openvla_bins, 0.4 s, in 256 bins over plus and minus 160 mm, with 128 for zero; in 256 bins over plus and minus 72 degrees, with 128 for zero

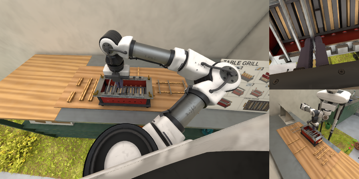R -79 -22 484, 0 61 79, 100 4 -3, 7. Base. Head -16 53. Camera 536, 0 -60 -80

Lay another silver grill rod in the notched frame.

128 136 138 129 128 128 0 128 128 128 128 128
